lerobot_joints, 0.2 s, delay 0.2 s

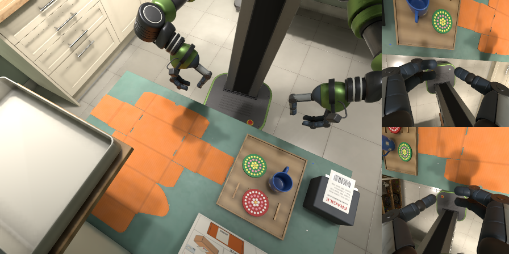R joints 10 -2 97 59 -97 77, 478 -150 200, 20 31 -93, 11 -95 -29, 30, tips 0 -24 129, 12 23 131, -12 23 131. L joints 17 -1 95 59 -102 73, 480 191 201, 20 -32 -93, -10 -95 30, 30, tips 0 24 129, 12 -23 130, -12 -23 130. Torso joints 830. Base. Camera 835 5 753, -36 -19 -91, -36 93 -5
{"right_j1.pos": 10.3, "right_j2.pos": -2.4, "right_j3.pos": 97.5, "right_j4.pos": 58.5, "right_j5.pos": -96.8, "right_j6.pos": 76.6, "right_grip.pos": 24, "right_thumb_x.pos": 0.0, "right_thumb_y.pos": -24.2, "right_thumb_z.pos": 129.2, "right_index_x.pos": 11.5, "right_index_y.pos": 23.3, "right_index_z.pos": 130.7, "right_middle_x.pos": -11.5, "right_middle_y.pos": 23.3, "right_middle_z.pos": 130.7, "left_j1.pos": 16.7, "left_j2.pos": -0.7, "left_j3.pos": 95.4, "left_j4.pos": 59.3, "left_j5.pos": -101.8, "left_j6.pos": 73.5, "left_grip.pos": 24, "left_thumb_x.pos": 0.0, "left_thumb_y.pos": 24.2, "left_thumb_z.pos": 129.4, "left_index_x.pos": 11.5, "left_index_y.pos": -22.6, "left_index_z.pos": 130.1, "left_middle_x.pos": -11.5, "left_middle_y.pos": -22.6, "left_middle_z.pos": 130.1, "t1.pos": 830.1, "forward.pos": 0.0, "left.pos": 0.0, "turn_left.pos": 0.0}

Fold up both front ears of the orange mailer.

{"right_j1.pos": 10.5, "right_j2.pos": -3.7, "right_j3.pos": 99.3, "right_j4.pos": 60.5, "right_j5.pos": -96.1, "right_j6.pos": 79.2, "right_grip.pos": 24, "right_thumb_x.pos": 0.0, "right_thumb_y.pos": -24.2, "right_thumb_z.pos": 129.0, "right_index_x.pos": 11.5, "right_index_y.pos": 23.2, "right_index_z.pos": 130.2, "right_middle_x.pos": -11.5, "right_middle_y.pos": 23.2, "right_middle_z.pos": 130.2, "left_j1.pos": 17.1, "left_j2.pos": -2.1, "left_j3.pos": 97.5, "left_j4.pos": 61.3, "left_j5.pos": -101.8, "left_j6.pos": 75.9, "left_grip.pos": 24, "left_thumb_x.pos": 0.0, "left_thumb_y.pos": 24.3, "left_thumb_z.pos": 129.1, "left_index_x.pos": 11.5, "left_index_y.pos": -22.9, "left_index_z.pos": 130.2, "left_middle_x.pos": -11.5, "left_middle_y.pos": -22.0, "left_middle_z.pos": 130.1, "t1.pos": 830.1, "forward.pos": 0.0, "left.pos": 0.0, "turn_left.pos": 0.0}
